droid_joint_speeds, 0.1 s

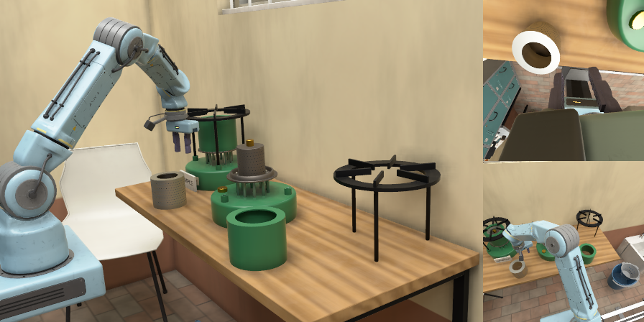R joints -7 38 33 90 -42 69 8, 546 258 192, 0 0 -100, 33 -94 0, 35. Torso joints 471. Base. Camera -81 -1221 533, 48 84 -24, 86 -51 -7

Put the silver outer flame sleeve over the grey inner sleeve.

[-0.37, 0.11, 0.01, 0.15, -0.06, -0.27, 0.28, 0.51, 0.000, 0.000, 0.000, 0.00]
